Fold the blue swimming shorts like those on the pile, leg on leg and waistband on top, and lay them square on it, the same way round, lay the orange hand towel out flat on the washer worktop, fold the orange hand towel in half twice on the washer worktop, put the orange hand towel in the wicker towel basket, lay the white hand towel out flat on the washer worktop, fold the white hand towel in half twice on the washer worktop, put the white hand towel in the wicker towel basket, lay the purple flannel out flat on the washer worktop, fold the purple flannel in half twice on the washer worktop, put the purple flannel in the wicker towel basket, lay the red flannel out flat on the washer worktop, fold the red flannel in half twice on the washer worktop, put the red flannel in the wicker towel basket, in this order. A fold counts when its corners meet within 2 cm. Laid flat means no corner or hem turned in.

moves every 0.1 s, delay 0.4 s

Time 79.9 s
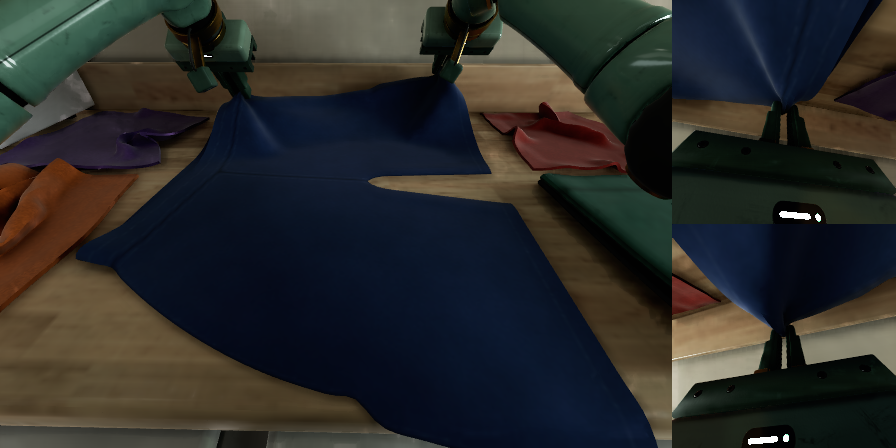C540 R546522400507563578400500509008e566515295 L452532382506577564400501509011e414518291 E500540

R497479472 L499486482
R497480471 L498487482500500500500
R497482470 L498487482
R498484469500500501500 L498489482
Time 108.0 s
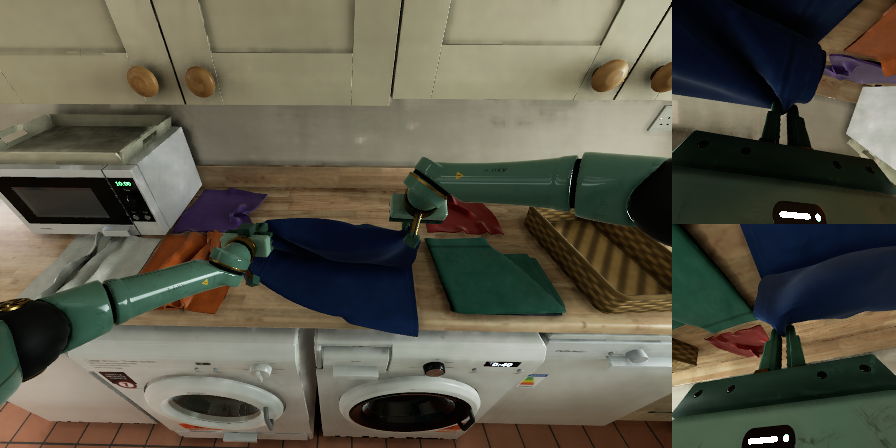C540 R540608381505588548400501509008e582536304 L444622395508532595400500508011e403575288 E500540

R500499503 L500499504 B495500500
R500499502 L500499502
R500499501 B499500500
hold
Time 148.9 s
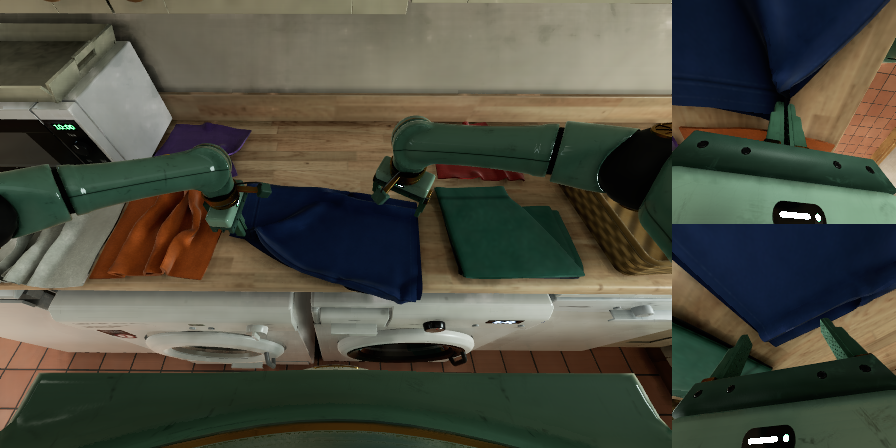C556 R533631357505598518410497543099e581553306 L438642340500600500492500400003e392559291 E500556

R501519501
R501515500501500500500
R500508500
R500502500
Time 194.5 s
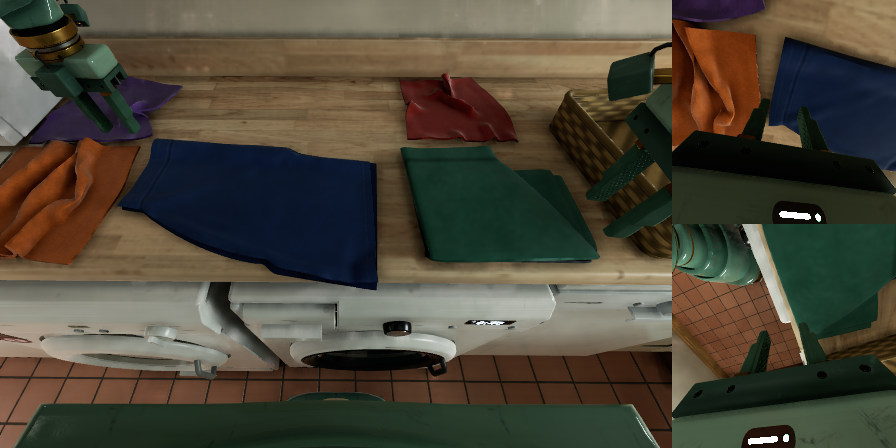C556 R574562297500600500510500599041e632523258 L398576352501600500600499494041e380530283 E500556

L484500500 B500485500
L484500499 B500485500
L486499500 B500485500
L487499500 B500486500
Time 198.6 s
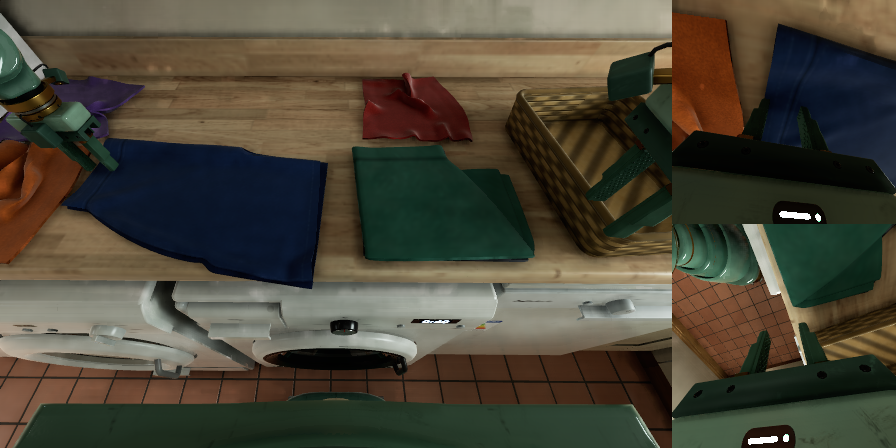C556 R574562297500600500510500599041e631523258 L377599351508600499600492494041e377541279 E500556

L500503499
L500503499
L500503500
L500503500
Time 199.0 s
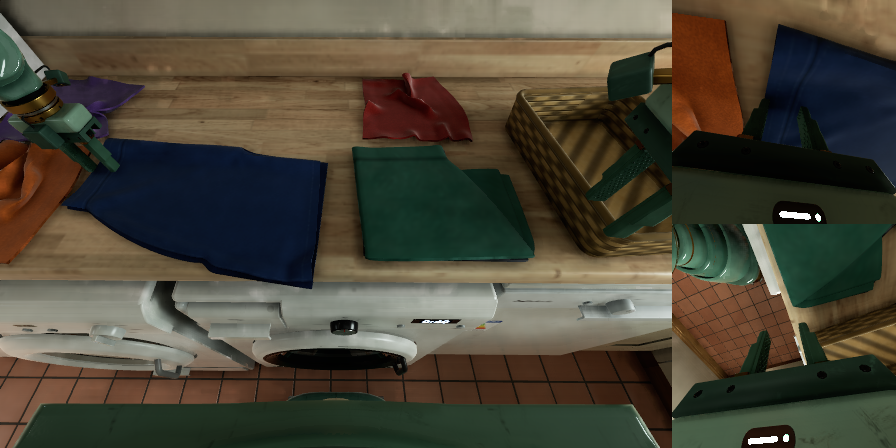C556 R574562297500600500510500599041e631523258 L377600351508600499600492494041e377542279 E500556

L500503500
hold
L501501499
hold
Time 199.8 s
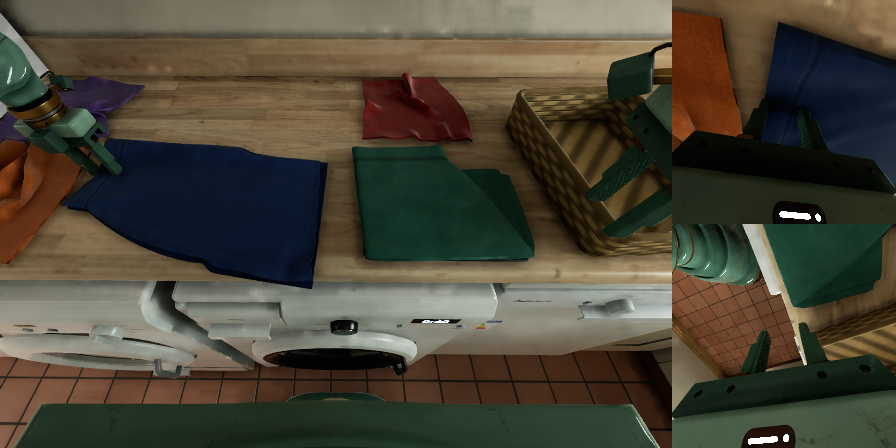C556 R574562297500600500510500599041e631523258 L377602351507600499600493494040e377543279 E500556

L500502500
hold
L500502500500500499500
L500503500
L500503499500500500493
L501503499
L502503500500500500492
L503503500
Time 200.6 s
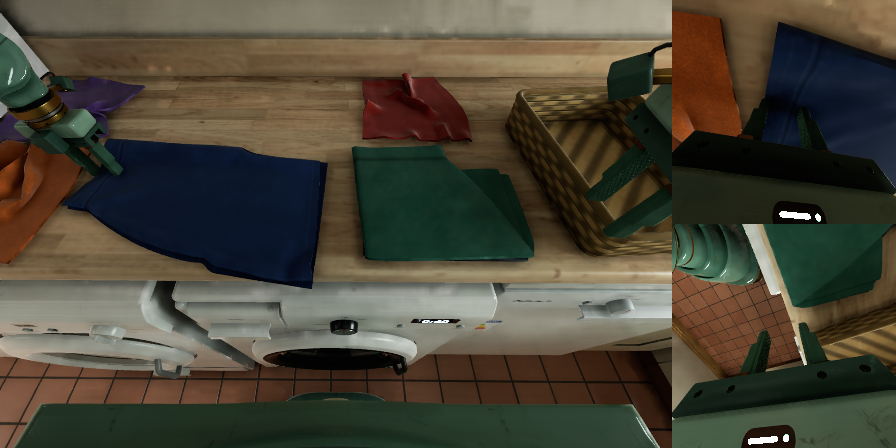C556 R574562297500600500510500599041e631523258 L377602351508600499600492494040e377543279 E500556

L503502499500500499494
L503503499
L503503499500500500494
L504503499
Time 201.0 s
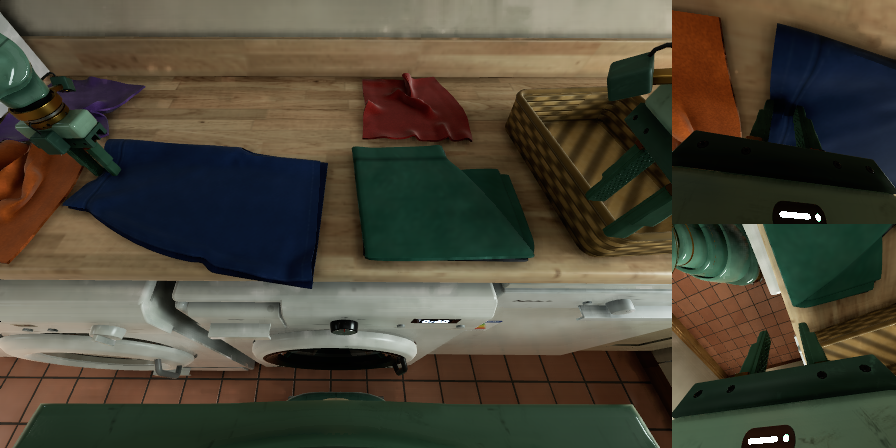C556 R574562297500600500510500599041e631523258 L377602351507600500600493495029e377543279 E500556

L504503500500500500494
L503503500
L503503500499500499494
L504503499499500499494
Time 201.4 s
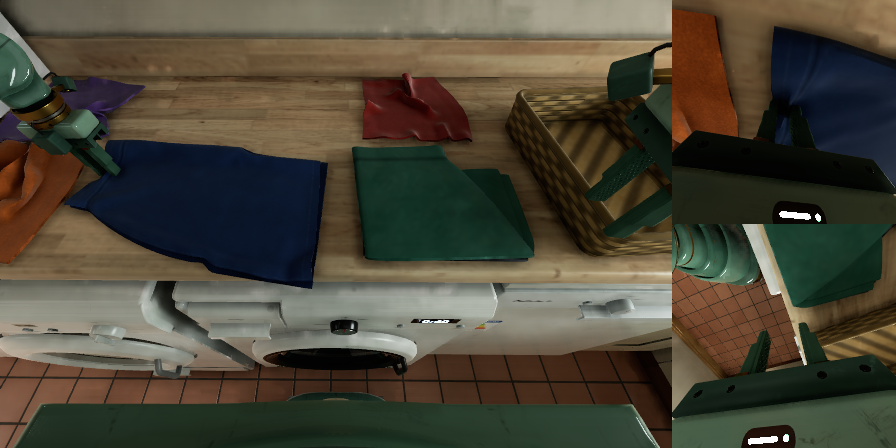C556 R574562297500600500510500599041e631523258 L378602351508600500600492495018e376543279 E500556

hold
L502503499
hold
hold
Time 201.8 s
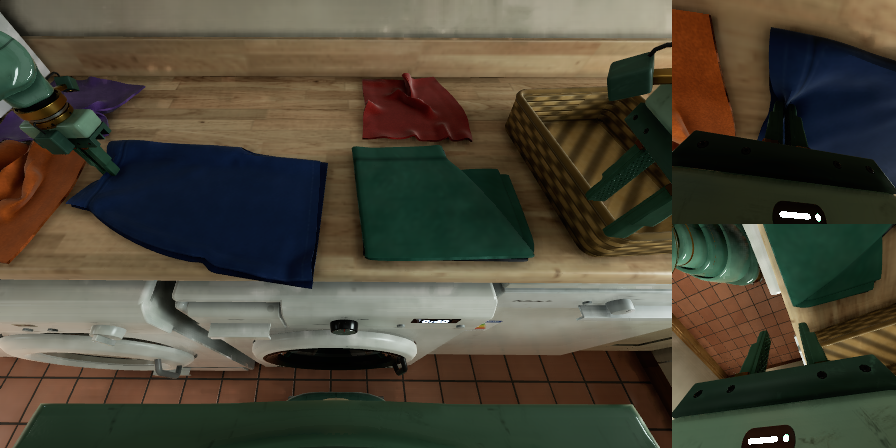C556 R574562297500600500510500599041e631523258 L379602351508600500600492495005e377543279 E500556

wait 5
L501503500500500500504
L500503500
L499503499500501500509
L497503500
L496502500500500500509
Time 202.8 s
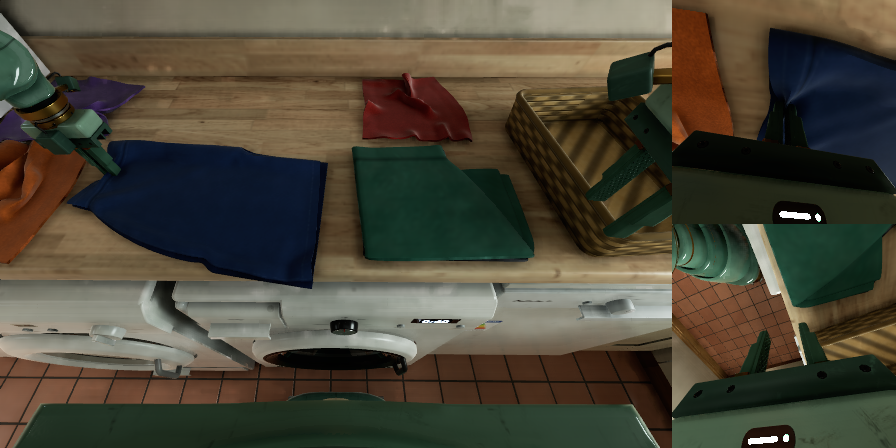C556 R574562297500600500510500599041e631523258 L380602351508600500600492495008e377543279 E500556

L496502500
L496502499500500500508
L496502499
L496501500500500500509
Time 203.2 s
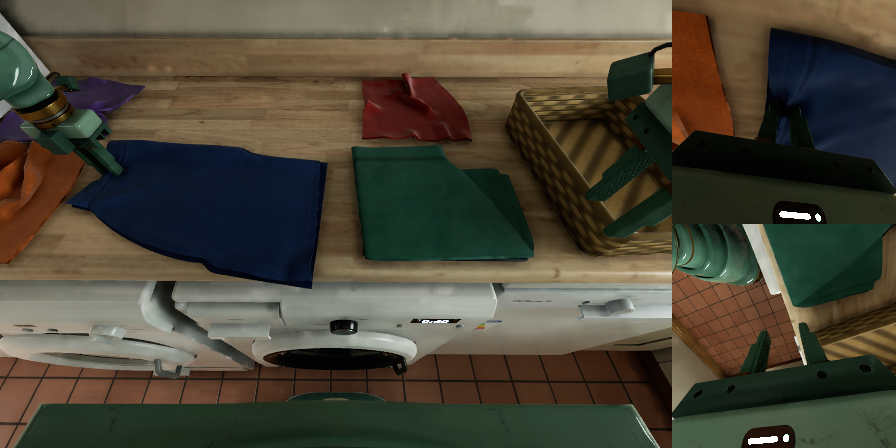C556 R574562297500600500510500599041e631523258 L379602351508600500600492494025e376543279 E500556

L496501500
L497501500
hold
hold
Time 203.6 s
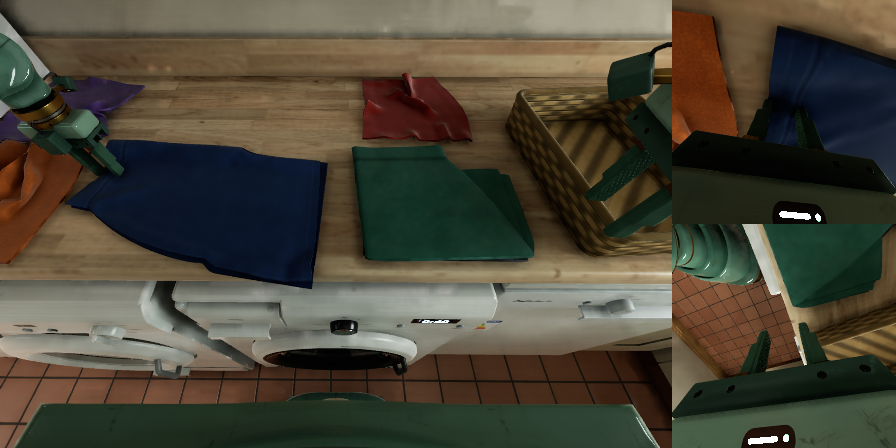C556 R574562297500600500510500599041e631523258 L378603351508600500600492494042e377543279 E500556

hold
L499497499500500500503
L498492499499499500509
L498490500
L500491500500500501518
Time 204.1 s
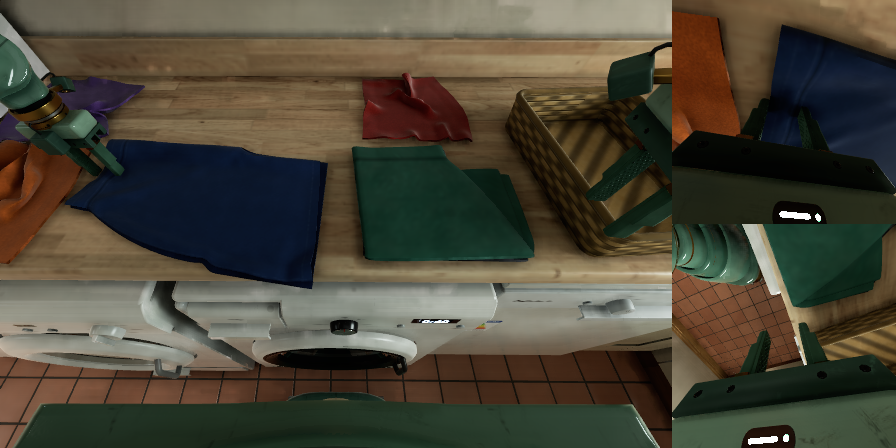C556 R574562297500600500510500599041e631523258 L377603351508600500599492494042e377543279 E500556

L502495499500500500500
L503498499500500499509
L503499499
L503499499
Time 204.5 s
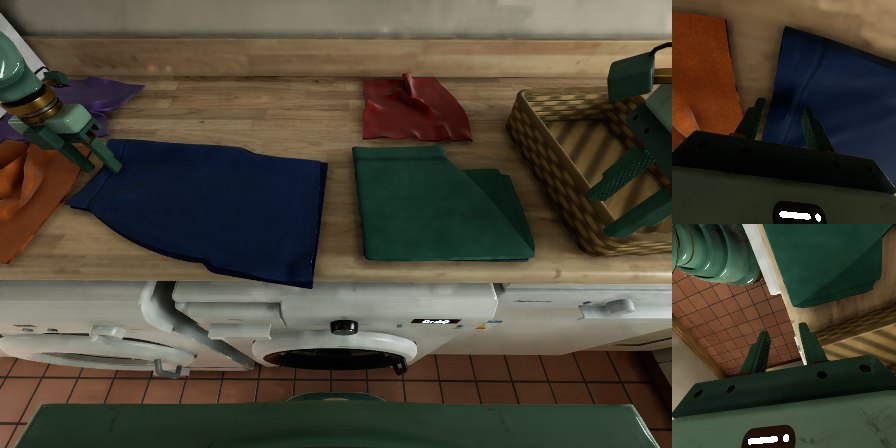C556 R574562297500600500510500599041e631523258 L377599351508600499600492495069e377542279 E500556

hold
hold
hold
L502503500500500500497
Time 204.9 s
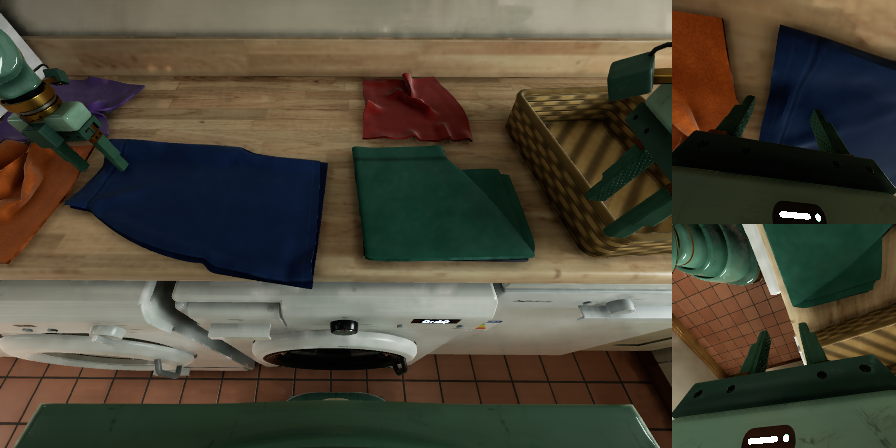C556 R574562297500600500510500599041e631523258 L378599350509600499599491495078e376542279 E500556

L503506500
L504507500500500500497
L503506500
L502504499
hold
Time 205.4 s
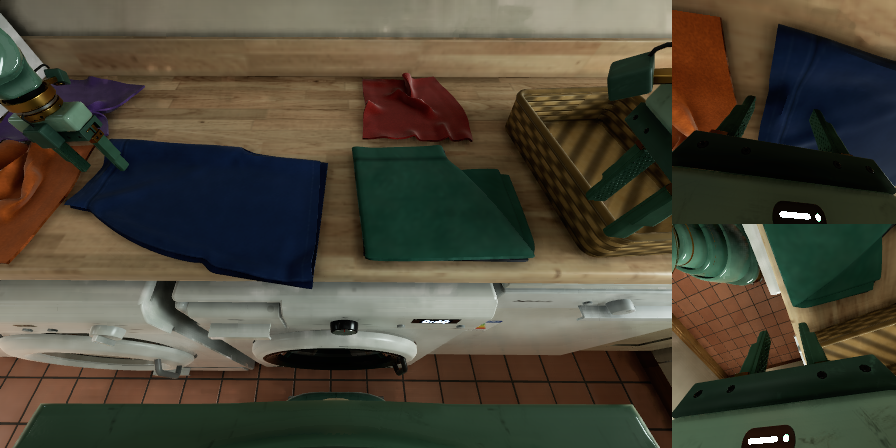C556 R574562297500600500510500599041e631523258 L379600351509600499599491495075e377542279 E500556

L500500500500500499500
L500499500
hold
hold
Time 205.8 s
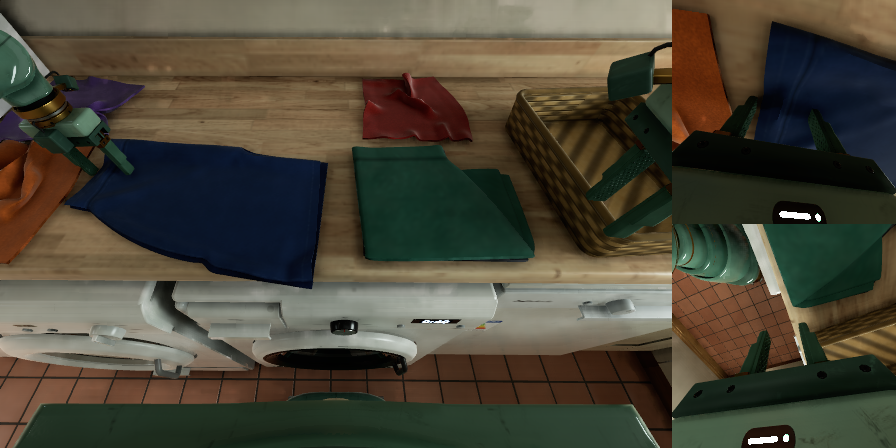C556 R574562297500600500510500599041e631523258 L380602350509600499599491495072e377543279 E500556

hold
L500500500
L500502500
L500503499
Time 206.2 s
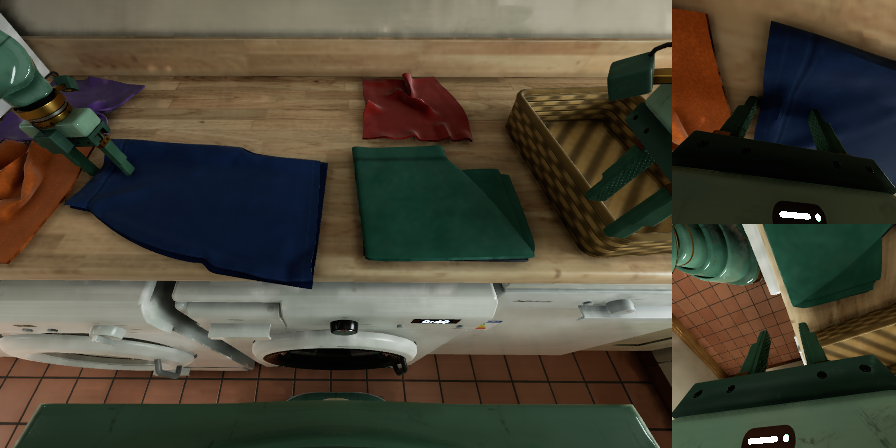C556 R574562297500600500510500599041e631523258 L380602351510600499599490495072e377543279 E500556

L500503499
L500504499
hold
hold
hold
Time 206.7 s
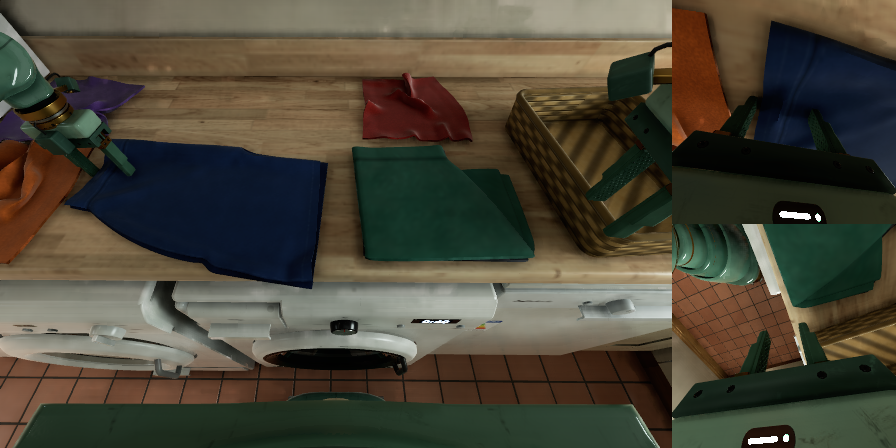C556 R574562297500600500510500599041e631523258 L380603351509600499599491495072e377543279 E500556

hold
hold
hold
hold
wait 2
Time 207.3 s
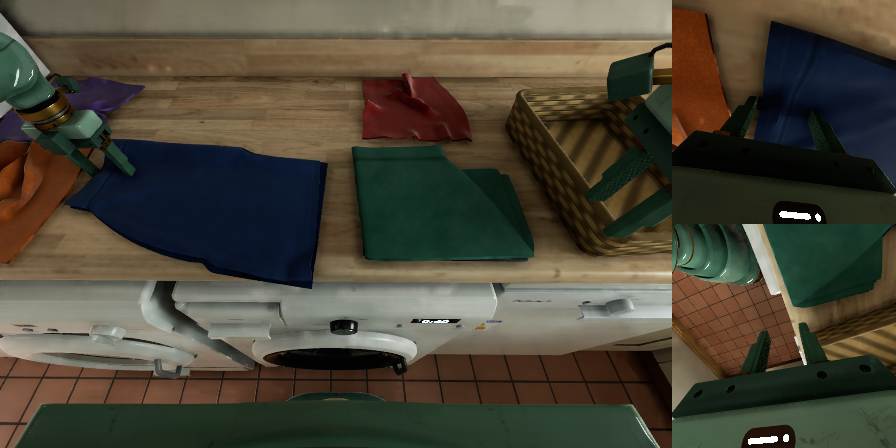C556 R574562297500600500510500599041e631523258 L379603351509600499599491495072e377543279 E500556

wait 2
L500503499500500500500
L500504499500500501500
L500503499500500502500
L500503499500500502500
L500503499500500501500
hold
L499503499
L499503499499500500500
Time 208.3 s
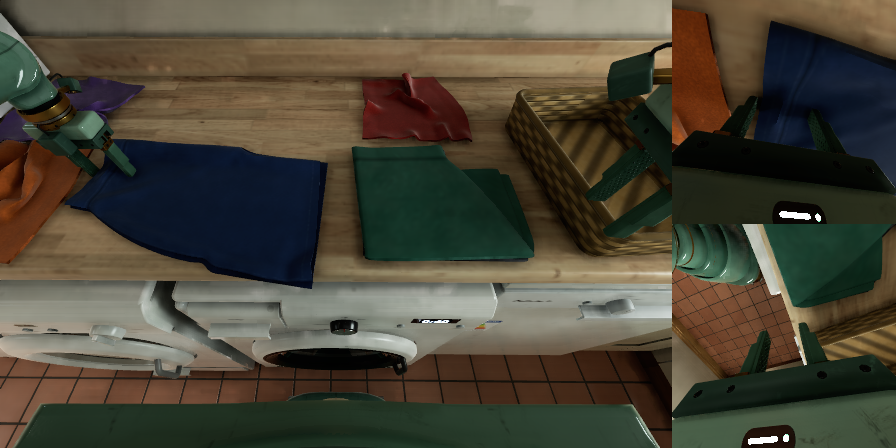C556 R574562297500600500510500599041e631523258 L380603351505600500600495495072e376543279 E500556

hold
L500504499
hold
hold
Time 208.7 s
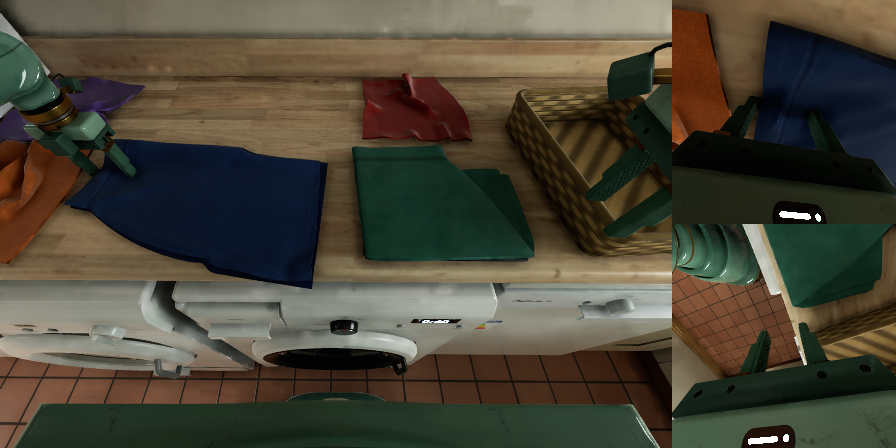C556 R574562297500600500510500599041e631523258 L380603351505600500600495495072e377543279 E500556

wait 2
L500503499500500500494
L502503499
L503503499500500500490
L504504499500500500490
L504504499499500500493
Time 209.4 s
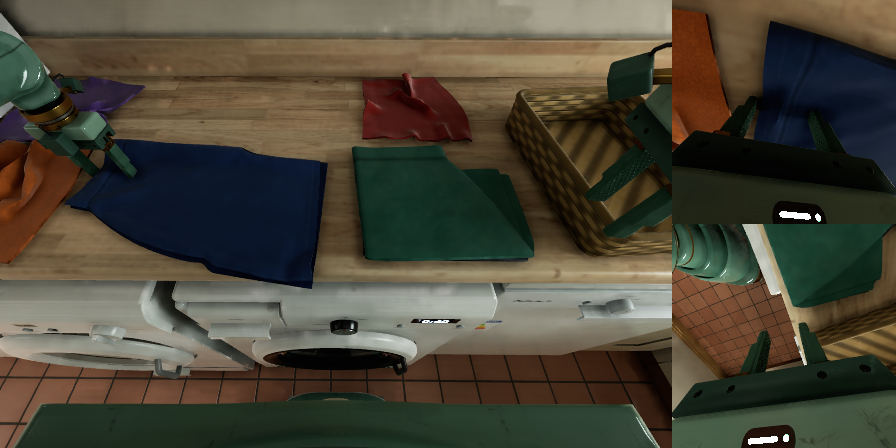C556 R574562297500600500510500599041e631523258 L380603351505600500600495495066e377543279 E500556

L505503499
L504504499500500500491
L505504499500501499500
L504504499499500499492
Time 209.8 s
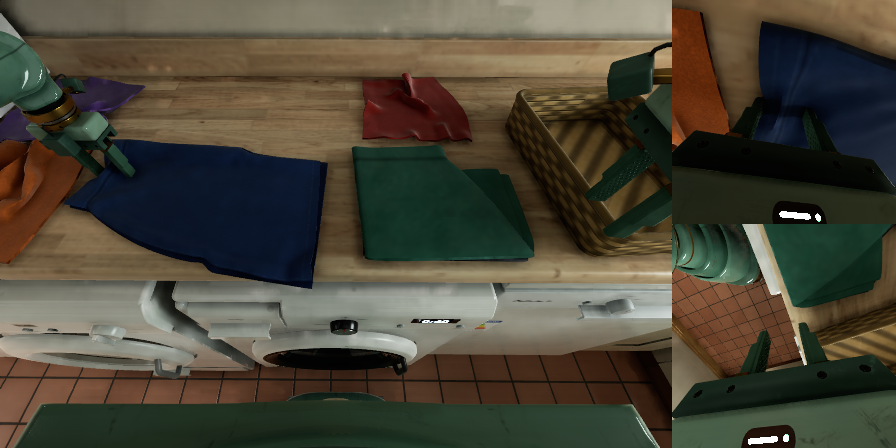C556 R574562297500600500510500599041e631523258 L381603351506600500600494495049e377543279 E500556

L505503499499500499500
L504504499500500498492
L505504499500500498500
L504503499499500498492
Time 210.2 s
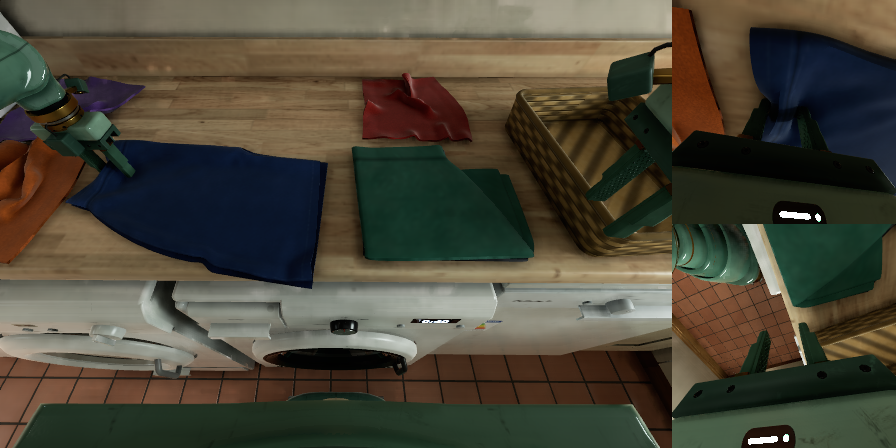C556 R574562297500600500510500599041e631523258 L383603351507600500600493495033e377544279 E500556

L505503499499500497500
L504503499500500498493
L504503499
L503503499500500500493
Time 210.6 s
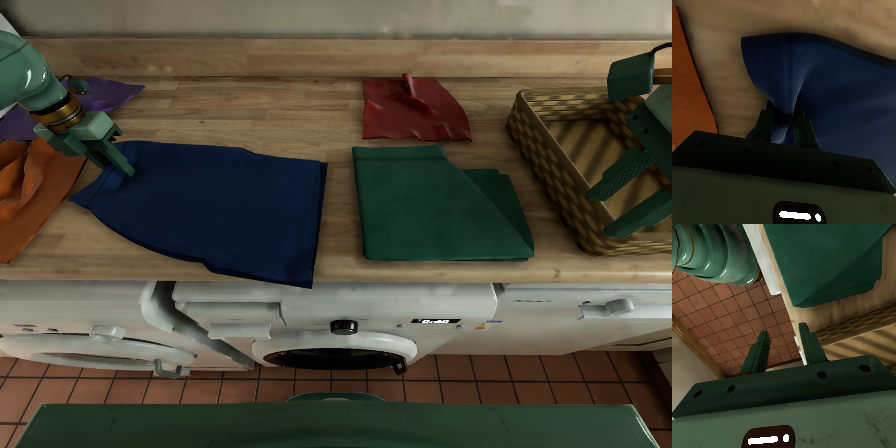C556 R574562297500600500510500599041e631523258 L385603351510600500599490494018e377544279 E500556

L503504499499500500493
L501504499499500500493
L501503499500500500493
L501503499500500500493
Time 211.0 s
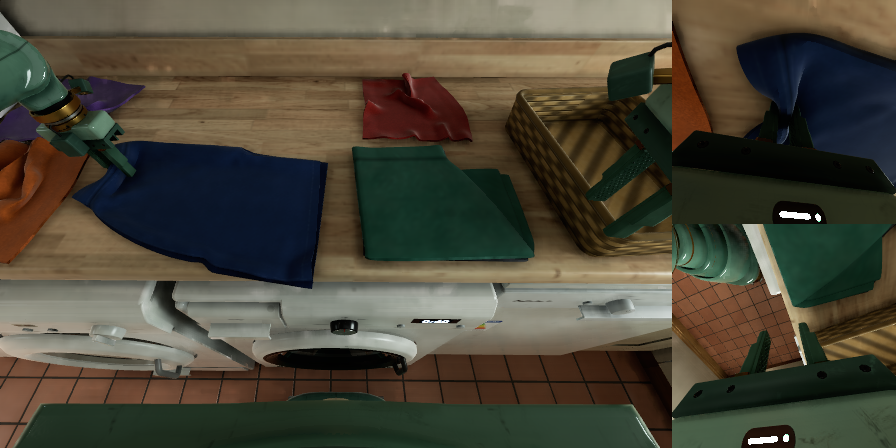C556 R574562297500600500510500599041e631523258 L387603351512599500599488494014e377544279 E500556

hold
hold
hold
hold
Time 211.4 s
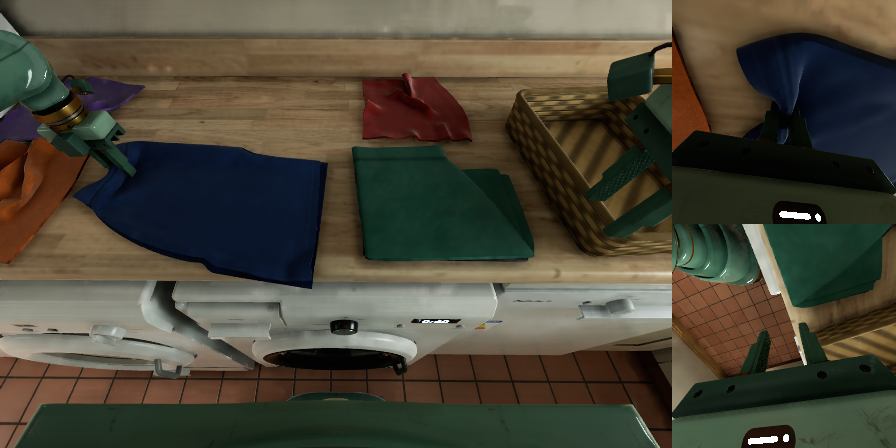C556 R574562297500600500510500599041e631523258 L387603350512599500599488495014e377544279 E500556

hold
L502496499
L504487499499500499500
L506478499499500498500
L507472499500500498500
L509470498
L511471498
L513473499
